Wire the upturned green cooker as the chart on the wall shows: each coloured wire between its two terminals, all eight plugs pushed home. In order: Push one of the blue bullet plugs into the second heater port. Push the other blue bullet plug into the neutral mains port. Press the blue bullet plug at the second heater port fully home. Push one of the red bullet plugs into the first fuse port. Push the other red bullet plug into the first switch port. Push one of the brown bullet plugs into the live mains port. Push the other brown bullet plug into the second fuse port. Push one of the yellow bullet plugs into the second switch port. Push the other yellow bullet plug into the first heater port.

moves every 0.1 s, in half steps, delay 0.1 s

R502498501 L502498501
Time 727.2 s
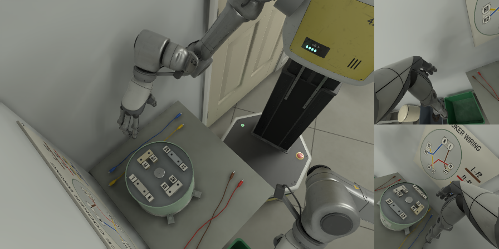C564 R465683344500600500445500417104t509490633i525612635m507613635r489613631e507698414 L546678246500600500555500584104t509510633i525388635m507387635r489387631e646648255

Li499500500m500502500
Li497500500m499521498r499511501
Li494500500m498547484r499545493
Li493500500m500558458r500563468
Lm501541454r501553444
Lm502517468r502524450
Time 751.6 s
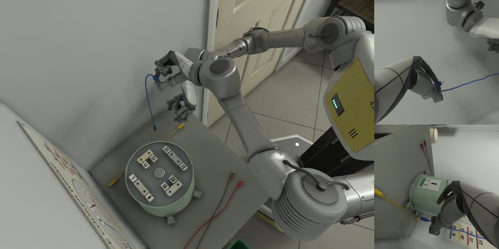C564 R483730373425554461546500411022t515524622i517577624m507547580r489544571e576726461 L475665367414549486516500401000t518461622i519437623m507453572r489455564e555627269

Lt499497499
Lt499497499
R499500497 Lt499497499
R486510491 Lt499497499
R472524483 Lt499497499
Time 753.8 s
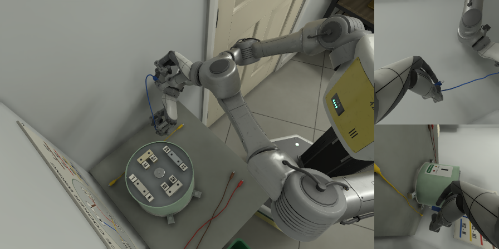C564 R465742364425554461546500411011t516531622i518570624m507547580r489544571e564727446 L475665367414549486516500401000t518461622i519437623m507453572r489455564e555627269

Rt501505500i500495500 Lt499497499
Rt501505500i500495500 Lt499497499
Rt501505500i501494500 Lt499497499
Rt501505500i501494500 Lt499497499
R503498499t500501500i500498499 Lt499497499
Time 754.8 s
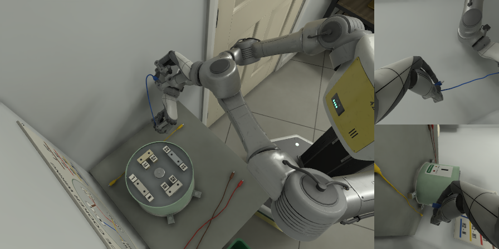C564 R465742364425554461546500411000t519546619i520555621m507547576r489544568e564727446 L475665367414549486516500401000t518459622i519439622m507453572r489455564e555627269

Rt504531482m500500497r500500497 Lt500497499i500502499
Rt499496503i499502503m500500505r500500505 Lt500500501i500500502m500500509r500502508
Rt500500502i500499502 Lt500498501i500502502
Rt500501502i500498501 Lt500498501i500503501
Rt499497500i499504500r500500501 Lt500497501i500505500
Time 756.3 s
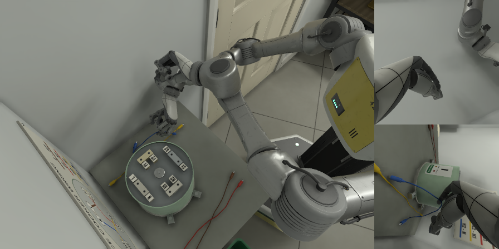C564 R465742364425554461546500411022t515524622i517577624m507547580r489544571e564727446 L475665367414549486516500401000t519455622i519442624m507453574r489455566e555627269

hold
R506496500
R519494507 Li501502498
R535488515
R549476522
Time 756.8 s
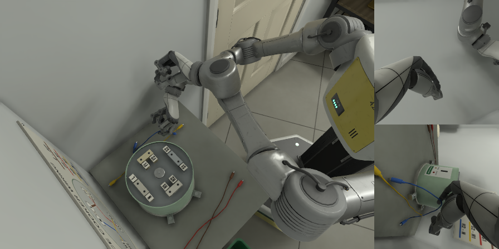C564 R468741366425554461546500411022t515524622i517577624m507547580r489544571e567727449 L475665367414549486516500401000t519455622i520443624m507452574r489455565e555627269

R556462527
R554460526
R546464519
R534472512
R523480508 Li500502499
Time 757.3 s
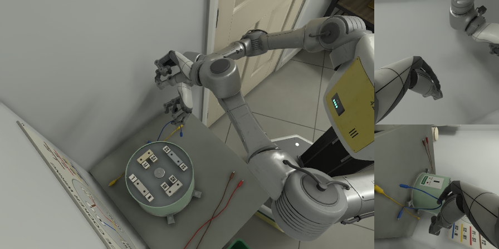C564 R481732372425554462546500411022t515524622i517577624m507547580r489544571e575726459 L475665367414549486516500401000t519455622i520442623m507452574r489455565e555627269

R513490505
hold
R503498499
hold
hold
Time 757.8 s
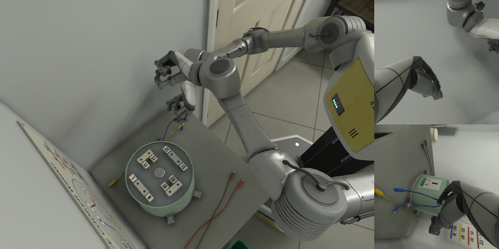C564 R482731373425554461546500411022t515524622i517577624m507547580r489544571e576726461 L475665367414549486516500401000t519455622i520442623m507453574r489455565e555627269

hold
hold
hold
Lt500498499
hold
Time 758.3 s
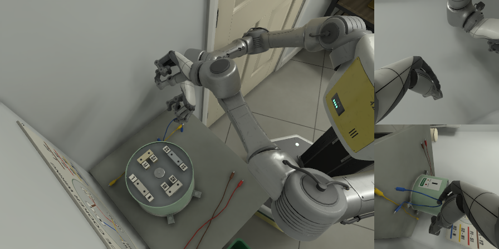C564 R482731373425554461546500411022t515524622i517577624m507547580r489544571e576726461 L475665367414549486516500401000t519455622i520442623m507453574r489455565e555627269

hold
hold
hold
hold
hold
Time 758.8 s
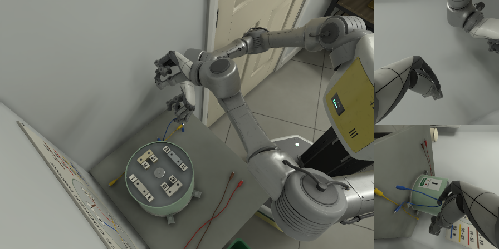C564 R482731373425554461546500411022t515524622i517577624m507547580r489544571e576726461 L475665367414549486516500401000t519455622i520442623m507453574r489455565e555627269

hold
hold
Lt500499499i500501499
Lt499505500i499496500m500500501r500500501
Lt497515501i498486501m500501504r500501504
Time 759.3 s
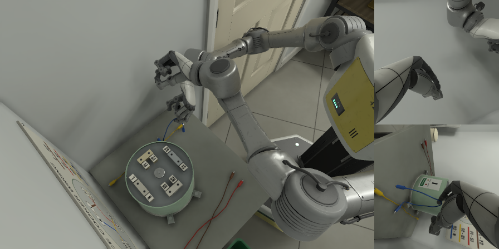C564 R482731373425554461546500411022t515524622i517577624m507547580r489544571e576726461 L475665367414549486516500401000t518458622i519440623m507453574r489455566e555627269

Lt497521501i498480501m500500506r500501505
Lt497517500i498483500r500501504
hold
Li500498500
hold
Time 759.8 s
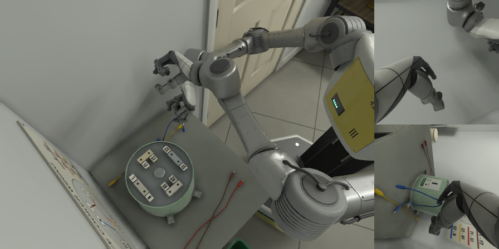C564 R482731373425554461546500411022t515524622i517577624m507547580r489544571e576726461 L475665367414549486516500401024t515478622i517421624m507453580r489457571e555627269

Lt500499500i500501500
hold
L505500498
L512516496500504500500i500501500
L522538493502506501500
L537558486502510501500
L552572480502512501500
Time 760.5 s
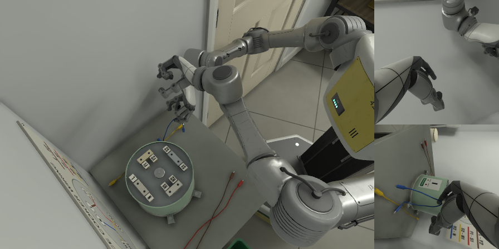C564 R482731373425554461546500411022t515524622i517577624m507547580r489544571e576726461 L481675366413549491511501401023t515477622i517422624m507453580r489457571e554634264

L561576477502514501500
L565574474503514499500
L566574475503514499500e511564451
L564574476501514498500e514564456
L563576478500516500500e516576457
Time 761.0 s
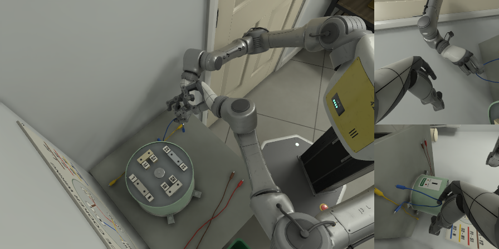C564 R482731373425554461546500411022t515524622i517577624m507547580r489544571e576725461 L497694360413549502499502400023t515477622i517422624m507453580r489457571e556653250

L559578477502514501500e522582457
L556580480503514499500
L552584485503514499500
L543588492503514499500
L532592499502514501500
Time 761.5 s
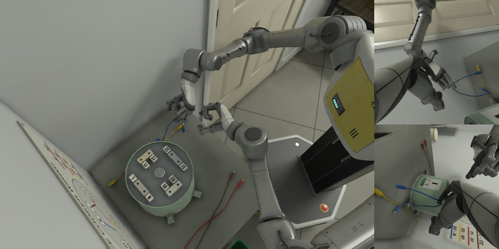C564 R482731373425554461546500411022t515524622i517577624m507547580r489544571e576726461 L512720357414549516484505401023t515477622i517422624m507453580r489457571e563676240

L517594506500516500500
L502594513501516498500
L486590522503514499500
L473584528503514499500
L465574528502512501500
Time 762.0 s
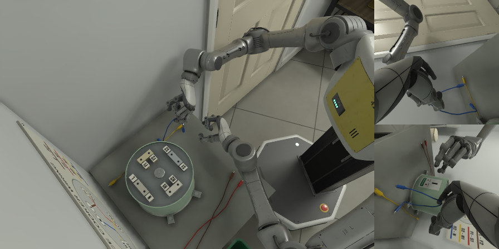C564 R482731373425554461546500411022t515524622i517577624m507547580r489544571e576726461 L510743362418550527472506404023t515477622i517422624m507453580r489457571e570700245

L464558523502510501500
L471542515502508501500
L480526510502506501500
L492514504
hold
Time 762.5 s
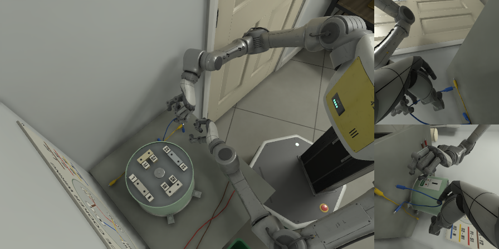C564 R482731373425554461546500411022t515524622i517577624m507547580r489544571e576726461 L502754367419549534465507406023t515477622i517422624m507453580r489457571e572711252

L503498499500500500500
hold
L500500500
L492506504
L483516507498500499500
L474528512
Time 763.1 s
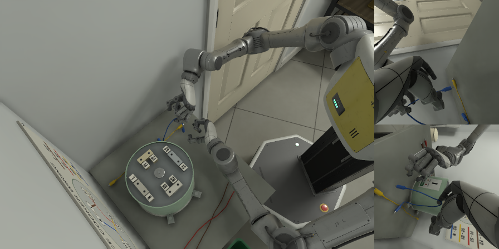C564 R482731373425554461546500411022t515524622i517577624m507547580r489544571e576726461 L500756368420549533465507407023t515477622i517422624m507453580r489457571e571712255

L467536516498500499500
L469528516
L473514511
L483504507
L491498501
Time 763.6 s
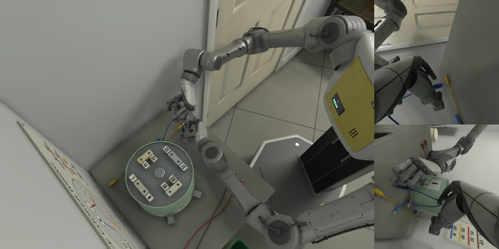C564 R482731373425554461546500411022t515524622i517577624m507547580r489544571e576726461 L492763372420550533465506407023t515477622i517422624m507453580r489457571e570715264

L498496499
hold
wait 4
L502498501
hold
L502498501
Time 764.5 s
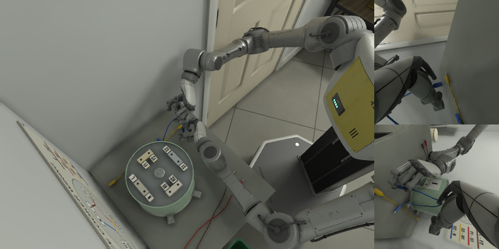C564 R482731373425554461546500411022t515524622i517577624m507547580r489544571e576726461 L492763372420550533465506406023t515477622i517422624m507453580r489457571e570715264

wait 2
Lt500499500i500502500
Lt501495500i501505500
Li501505500
Lt501495500i501505500
Lt501495500i500505500
Lt501495500i500505500
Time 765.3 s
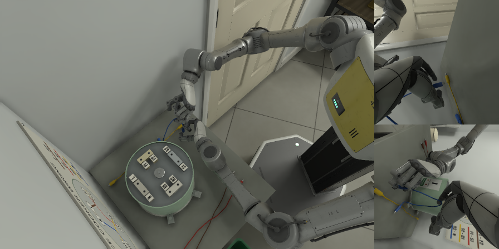C564 R482731373425554461546500411022t515524622i517577624m507547580r489544571e576726461 L492763372420550533465506406014t516471622i518429624m507453580r489457571e570715264

Lt501495500i501505500
Lt501495500i501505500
Lt501495500i501505500
Lt501495500i500505500
Lt501496500i500505500
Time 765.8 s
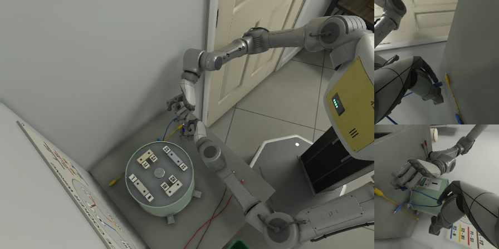C564 R482731373425554461546500411022t515524622i517577624m507547580r489544571e576726461 L492763372420550533465506406002t517463622i519437624m507453580r489457571e570715264

Lt500499500i500502499
Lt500497498i501504497m500500499r500500499
Lt500494498i501507496m500500496r500500497
Lt500493497
Lt500493498i501507497m500500497r500500497
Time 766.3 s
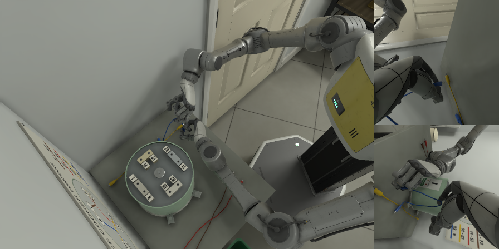C564 R482731373425554461546500411022t515524622i517577624m507547580r489544571e576726461 L492763372420550533465506406000t518462622i519439623m507452576r489457568e570715264

Lt500493498m500500497r500500497
Lt500493498m500500497r500500497
Lt500493498m500500497r500499497
R503498499498500499500t500499500i500502500 Lt500493498m500500497r500499497
R503498497493500495500t499495500i499505500
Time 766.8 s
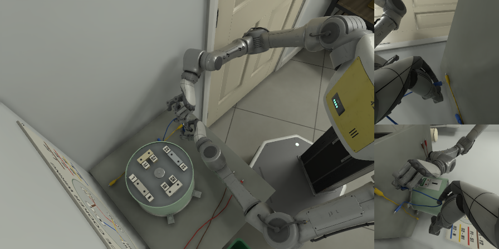C564 R482731373425554461546500411022t515524622i517578624m507547580r489544571e576726461 L492763372420550533465506406000t518462622i519439623m507452573r489456564e570715264

R505498493486500493500t498492503i499508503 Lt500493498m500500497r500499497
R505498491478500490500t498490507i500510507
R507498488473500486500t498493506i500509507 Lt500493498m500499497r500499498
R509498486469500485500t499497503e510528478
R510498484469500485500i500501501e513530475 Lt500493498r500499499
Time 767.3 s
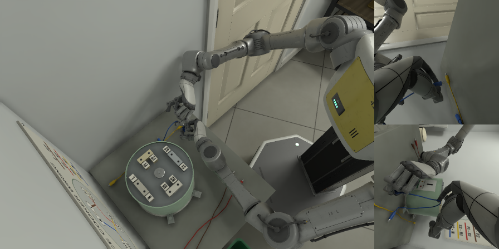C564 R483731370431553451545479413040t513513629i516591631m507547580r489544571e579730458 L492763372420550533465506406000t518462622i519439623m507452568r489455561e570715264

R509496486475500487500t500499501i500499500 Lt500493497
R509496486478500490500i500499499 Lt500493497r500499500
R508498490486500493500 Lt500493498
R505498493491500495500 Lt500493498
Lt500493498
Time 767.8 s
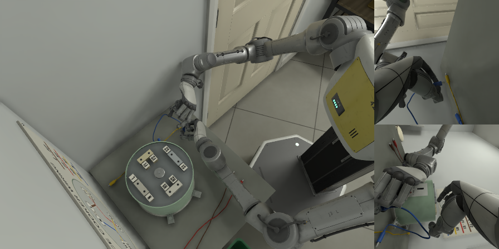C564 R486731367436549441541457420040t513512630i516590631m507547580r489544571e581735454 L492763372420550533465506406000t518462622i519439623m507451568r489453560e570715264

Lt500493498
Lt500493498
Lt500493498
Lt500493498
Lt500493498
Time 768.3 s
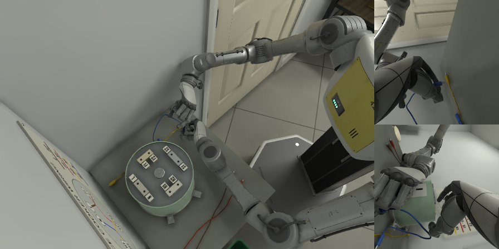C564 R486731367436549440541456420040t513512630i516590630m507547580r489544571e581735454 L492763372420550533465506406000t518462622i519439623m507451568r489453560e570715264

Lt500493497
Lt500493497
R508496503501500503500t501502497i500497497 Lt500493498
R517490512507498505500t501505494i500493494 Lt499493498
R530482524516498508500t502508493i500491494 Lt499493498
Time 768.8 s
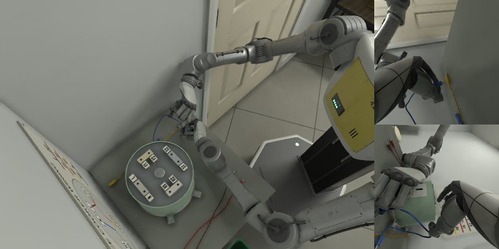C564 R486731367436549441542458420038t513514628i516588629m507547580r489544571e582734455 L492763372420550533465506406000t518462622i519439623m507451568r489453560e570715264

R544476537523498513500t502509495i500495496 Lt499493498
R553476549528496517500t500502498i500496499 L503496499t499493498
R552480555530496517500i501496500 Lt499493498
R550482556529496515500t500498500 L501488498t499493498
R547482557529496515500t500501500 L499468496498500499500t499493497
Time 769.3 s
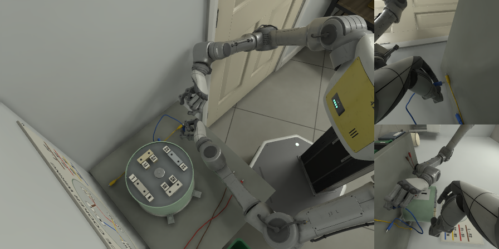C564 R498726380430553451548484414027t515519622i517578624m507547580r489544571e590725472 L492762372420550533465506406000t518462622i519439623m507451568r489453560e570715264

R540486548525496513500t501504500 L496442492t499493497
R523492523514498507500 L486416484497500501500t499493498
R507496505t500500499 L478400477t499493498
Rt500502500 L472396471498500499500t499493498
L470398470496500499500t499493498
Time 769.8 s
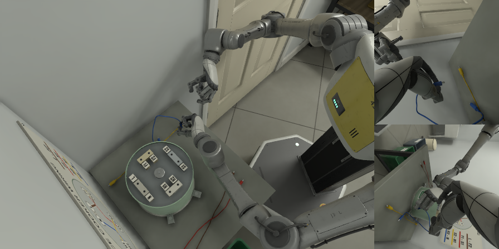C564 R504724389427554458550500413024t515522622i517577624m507547580r489544571e594720478 L488742368420551532465504406000t518462622i519439623m507451568r489453560e560692256

L470396470t499493498
L472396471498500499500t499493498
L474400472498498499500t499493497
L480404478497498501500t499493497
L490418488497500501500t499493498
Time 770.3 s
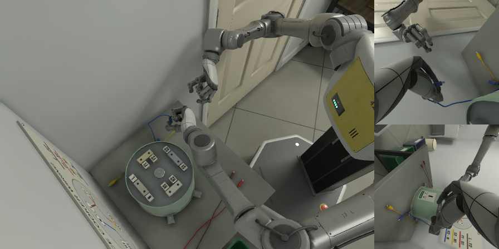C564 R504724389427554458550500414022t515524622i517577624m507547580r489544571e594720478 L480715361420552530466502406000t518462622i519439623m507451568r489453560e556664252

L496434494498500499500t499493498
L501450496t499493498
L503462499t499493498
L503472499t499493498
R501498496 L503474499497500501500t499493498
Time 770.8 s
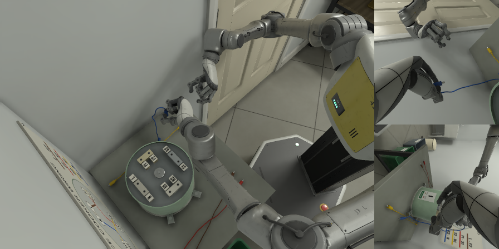C564 R504724389427554458550500413022t515524622i517577624m507547580r489544571e594720478 L478701360420552529466501406000t518462622i519439623m507451568r489453560e556651252

R500498494 L503476499t499493497
R495498490500498500500 L503474499500500500500t499493497
R491498484500496500500 L503476497t499493498
R490498480500496500500 L501476496t499493498
R490498480500496500500 L503474499t499493498
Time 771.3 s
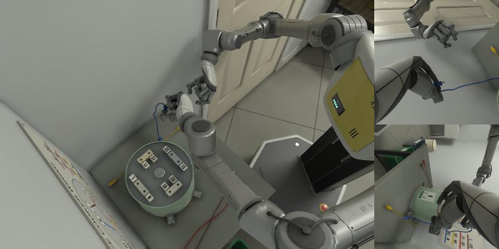C564 R503724386428554456552500414022t515524622i517577624m507547580r489544571e591720476 L478694359420552529466500406000t518462622i519439623m507451568r489453560e556645252

R490498480 L503468499t499493498
R490498480502496501500 L503452499t499493498
R489496479501496503500 L503432499t499493498
R489498479499496502500 L504410499t499493497
R490498481500496500500 L503398499t499493497
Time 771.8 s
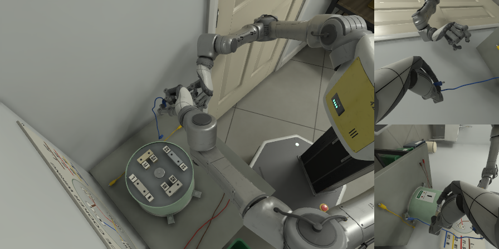C564 R499724381429554454555500416022t515524622i517577624m507547580r489544571e585721472 L478681360420552529466500406000t518462622i519439623m507451568r489453560e559632253

R493498483 L503404499t499493498
R493498485500498500500 L503418499t499493498
R495498490 L503440497t499493498
R498498493500498500500 L503460497t499493498
Lt499493498
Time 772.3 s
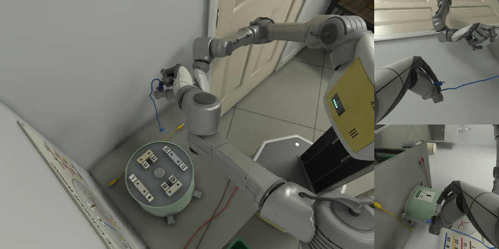C564 R497724377431554452557500418022t515524622i517577624m507547580r489544571e581721470 L478660360420552529466500406000t518462622i519439623m507451568r489453560e563617256

L503494499t499493498
Lt499493497
Lt499493497
Lt498493498i501506498
Lt498493498
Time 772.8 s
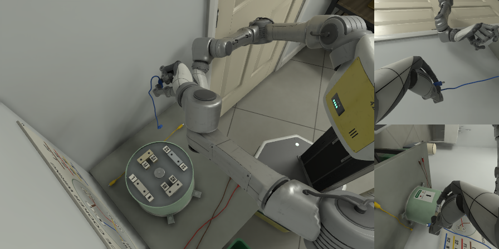C564 R496724377431554452557500418022t515524622i517577624m507547580r489544571e581721470 L478659360420552529466500406000t518462621i519439623m507451568r489453560e563616256

Lt498493498
Lt498493497
Lt498493498i501507497
Lt498493498
Lt498493498
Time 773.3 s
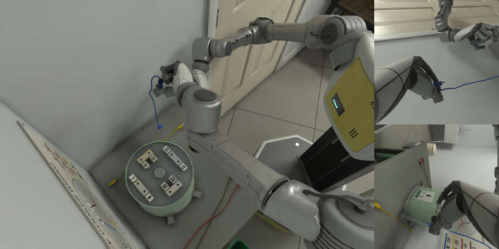C564 R496724377431554452557500418022t515524622i517577624m507547580r489544571e581721470 L478659360420552529466500406000t518461622i519438624m507451568r489453560e563616256

Lt498493497
Lt498493497
R499498497 Lt498493497
R488500487504500501500 Lt498493498
R473504475508500501500 Lt498493498
